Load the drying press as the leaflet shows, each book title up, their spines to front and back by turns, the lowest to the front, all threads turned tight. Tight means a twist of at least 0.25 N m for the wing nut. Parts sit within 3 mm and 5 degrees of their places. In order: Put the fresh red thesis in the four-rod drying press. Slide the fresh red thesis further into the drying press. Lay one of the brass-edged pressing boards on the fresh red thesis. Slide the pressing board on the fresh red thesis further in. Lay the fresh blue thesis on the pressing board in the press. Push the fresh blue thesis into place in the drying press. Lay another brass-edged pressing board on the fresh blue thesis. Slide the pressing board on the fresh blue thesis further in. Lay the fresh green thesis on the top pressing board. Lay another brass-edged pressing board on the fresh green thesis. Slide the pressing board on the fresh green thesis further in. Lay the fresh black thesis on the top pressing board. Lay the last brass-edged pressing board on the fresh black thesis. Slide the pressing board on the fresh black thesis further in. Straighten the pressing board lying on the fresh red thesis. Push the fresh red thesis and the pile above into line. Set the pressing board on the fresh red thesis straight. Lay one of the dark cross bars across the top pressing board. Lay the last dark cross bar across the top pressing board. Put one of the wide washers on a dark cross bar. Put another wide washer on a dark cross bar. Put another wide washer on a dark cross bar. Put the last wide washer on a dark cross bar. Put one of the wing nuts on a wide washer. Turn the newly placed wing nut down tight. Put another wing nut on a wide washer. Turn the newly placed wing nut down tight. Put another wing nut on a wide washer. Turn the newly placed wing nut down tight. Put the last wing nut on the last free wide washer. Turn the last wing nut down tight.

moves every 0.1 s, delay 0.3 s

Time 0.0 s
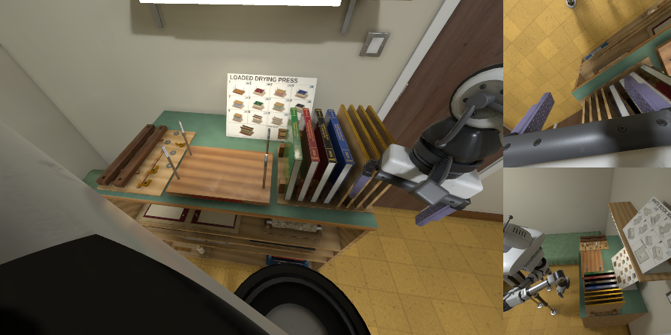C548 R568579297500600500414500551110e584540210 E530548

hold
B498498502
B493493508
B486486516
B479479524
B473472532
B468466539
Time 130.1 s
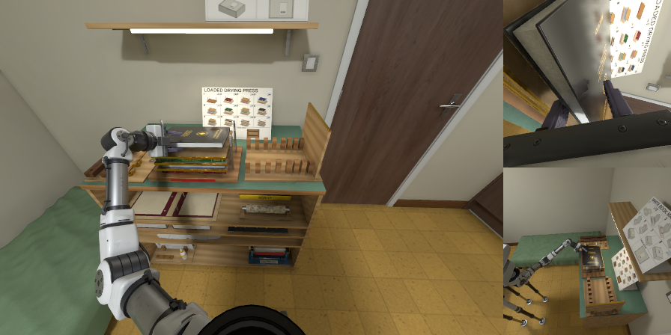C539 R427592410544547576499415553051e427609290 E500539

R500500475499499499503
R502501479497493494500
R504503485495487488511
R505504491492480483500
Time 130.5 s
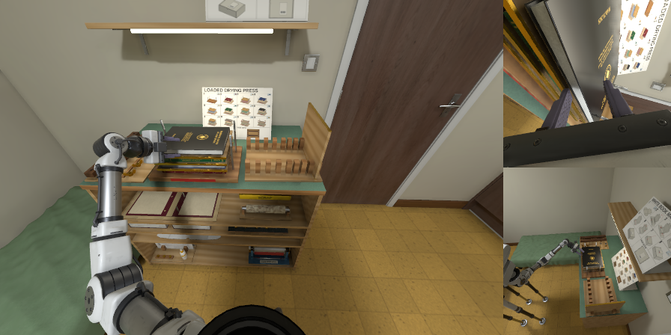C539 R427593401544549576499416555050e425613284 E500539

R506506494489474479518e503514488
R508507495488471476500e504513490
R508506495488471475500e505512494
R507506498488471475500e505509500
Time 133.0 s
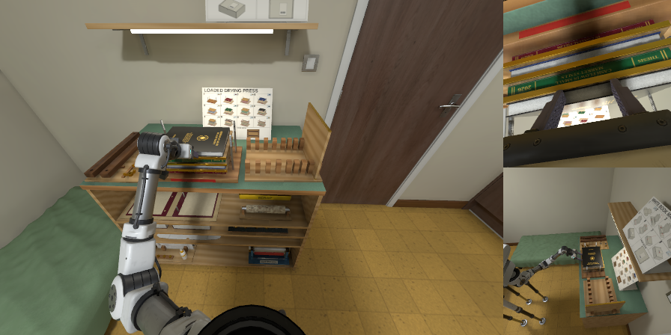C539 R435601399502567574400500503071e431621287 E500539

R502480486500500500491
R515469482
R532462484500500499478e495483508
R548462490e499478518
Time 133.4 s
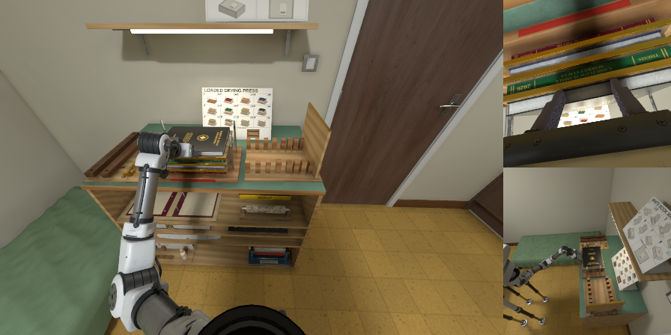C539 R436600398502567574400500503071e431621288 E500539

R557464495500500500466e503476524
R562467498e508474530
R563467499500500500484e512472533
R564469500e513466533
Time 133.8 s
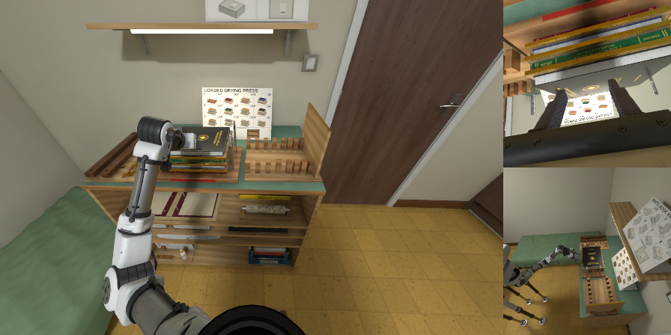C539 R446586392502567574400500503057e429614291 E500539

R565472502499499500494e508453528
R566478505498499500500e507447524
R566482508497500500500e515448526
R568487511497500499500e525453529
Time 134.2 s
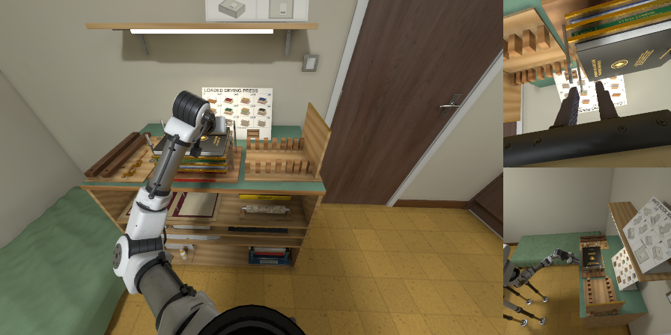C539 R472573392502567574400500502027e434602304 E500539

R569492513496500499500
R568496514495500500500e539464530
R568498515495501500500e545468529
R568497516495500500500e551475528
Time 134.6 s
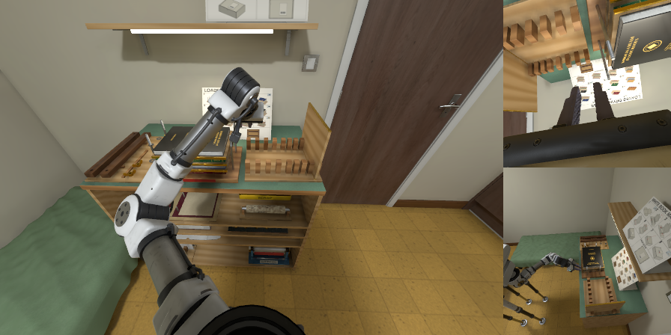C539 R499565395501570572400500501021e440581315 E500539

R569498516495500499500e558480527
R569498516495500500500e562480523
R568498516495500500500e564482518
R568498516495500500500e567482513
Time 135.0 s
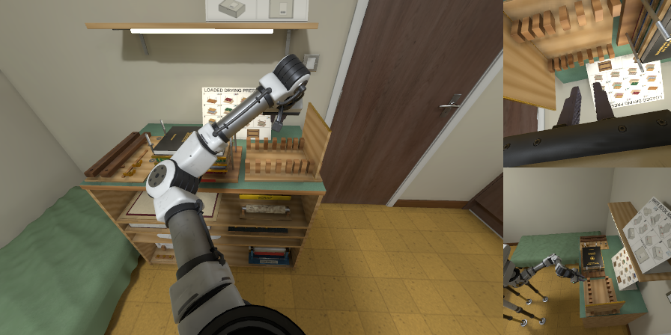C539 R527563401501575566400500501021e459569327 E500539

R565500518495500500500
R552504522492500500500
R537508527489500500500
R523511529488500500500
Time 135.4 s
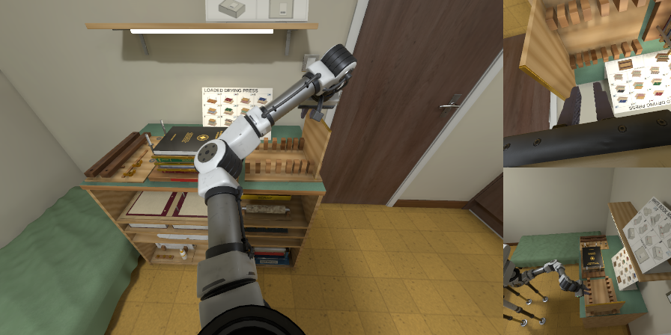C539 R554563407501580560400500501021e485560335 E500539

R513511526490500500500
R505510519492500500500
R500506510
hold
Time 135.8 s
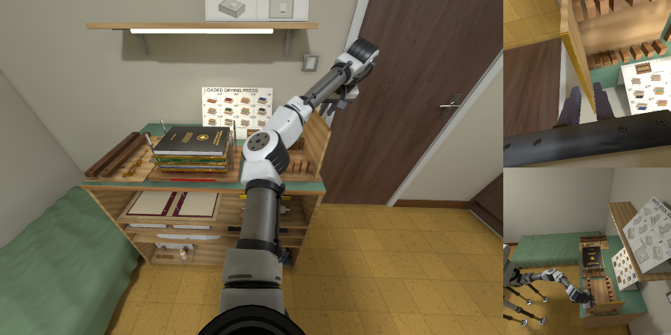C539 R572565417500588548400500500021e512555334 E500539

hold
hold
R499511504
R498523508
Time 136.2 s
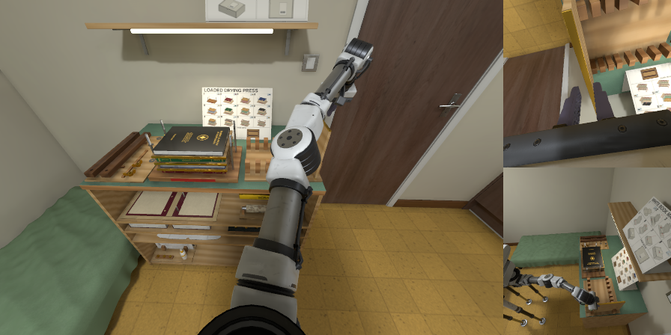C539 R573568422500591541400500500021e524551331 E500539

R498532511
R499533513
R500530512
R501525510
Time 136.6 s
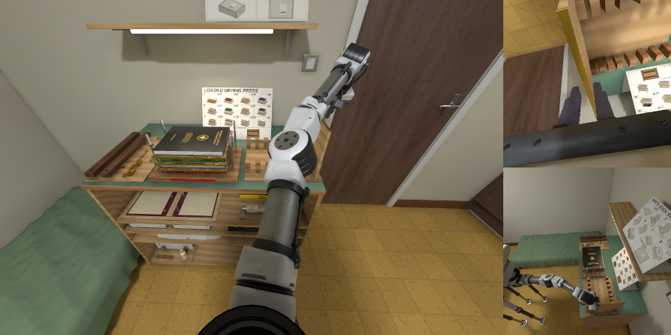C539 R573572423500591542400500500021e523554332 E500539

R500515506
hold
hold
R500500500500500500479
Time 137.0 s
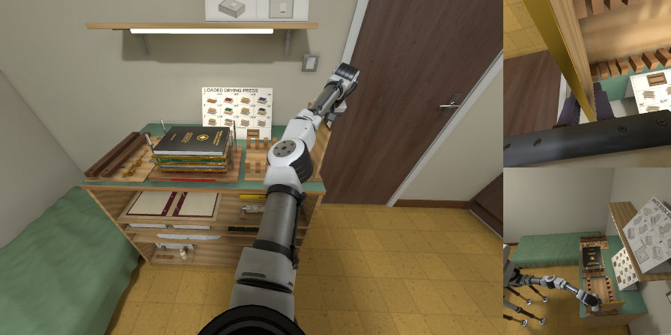C539 R573584428500591541400500500021e523560334 E500539

R500500500
hold
hold
hold
hold
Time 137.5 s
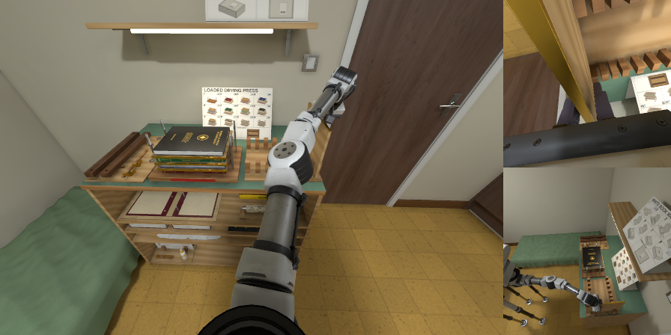C539 R573585428500591542400500500021e523561334 E500539

hold
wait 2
R499488495
R499474490
R499454483e496475494
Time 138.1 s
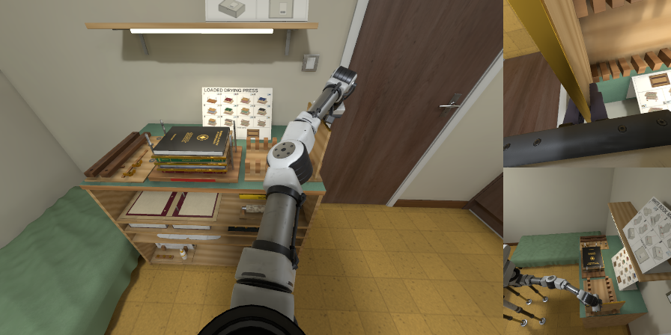C539 R573585428501591542400501501010e523561334 E500539

R499441477
R499432472503499500500
R500432471505500501500
R501432469508500500500
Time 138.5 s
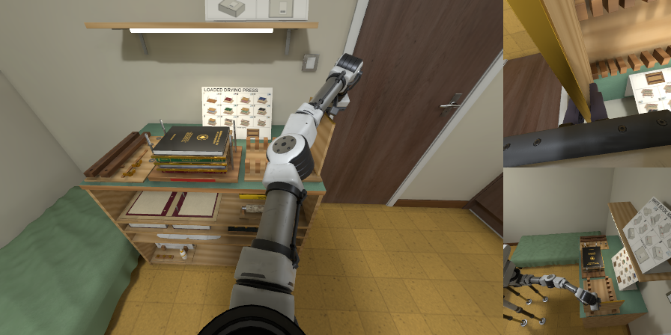C539 R573574424501591541400501501010e522557333 E500539

R500434467510500500500
R499434466510500499500e483474491
R498435466510500499500e486472488
R493436466511499498500e482473488
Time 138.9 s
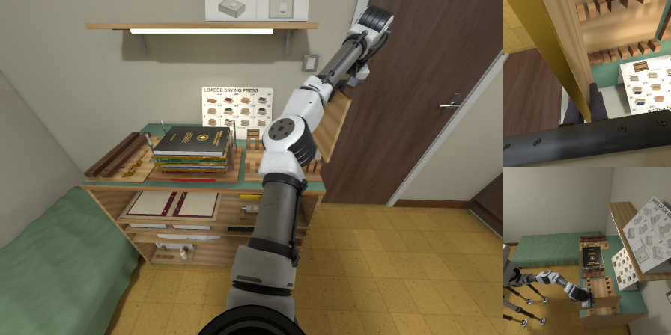C539 R572548412500589546400500500010e520545330 E500539

R484442468513498497500e471479492
R463458477514495493500e449493500
R444477487514492490500e431508506
R431494497512489488500e423522506
